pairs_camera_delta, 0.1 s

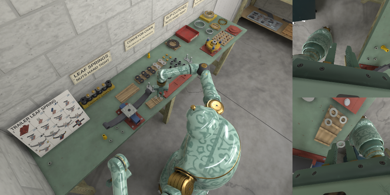R 110 -16 1378, -2 71 70, 100 4 -2, 23. L -126 409 950, 0 53 85, -68 -62 38, 27. Base. Camera 1268, 0 -53 -85

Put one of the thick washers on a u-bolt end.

R: position x=-5 y=-26 z=-46 rotation rx=-0.1 ry=+1.3 rz=+1.6 grip=-22 | L: position x=+0 y=+0 z=+0 | base forward=+0 left=+0 turn_left=+0.0
